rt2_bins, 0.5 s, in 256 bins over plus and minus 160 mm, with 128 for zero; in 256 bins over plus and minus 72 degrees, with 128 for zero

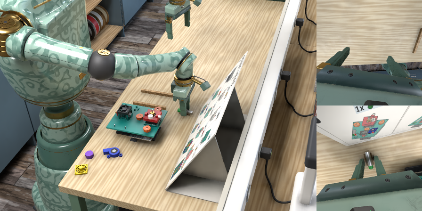R 557 -12 17, 0 0 -100, 0 -100 0, 29. L 432 317 151, 1 0 -100, -29 -96 0, 110. Base. Camera 973 -1252 1055, -31 73 -61, 94 34 -6

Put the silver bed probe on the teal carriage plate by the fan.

0 128 128 128 128 128 128 236 128 128 128 128 128 128 0 128 128 128
